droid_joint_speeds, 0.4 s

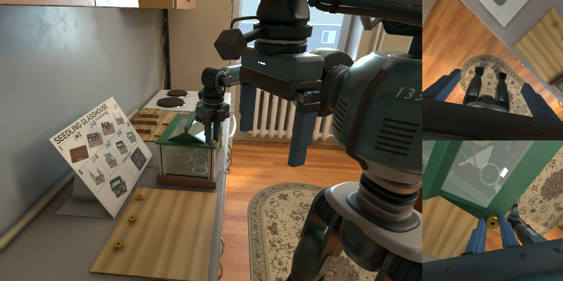R joints 106 106 -107 129 -94 92 99, 270 -430 196, 0 0 -100, -97 -26 0, 24. L joints 126 21 -96 90 -57 97 -111, 413 53 431, 0 0 -100, 0 -100 0, 110. Torso joints 496. Base. Camera 645 347 596, -39 -82 -42, -91 42 2

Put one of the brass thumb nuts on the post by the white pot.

[-0.11, 0.01, 0.12, 0.00, 0.03, -0.01, 2.05, 1.00, 0.01, 0.00, 0.01, -0.02, 0.01, 0.01, 0.00, 0.00, -0.007, 0.000, 0.000, 0.000]
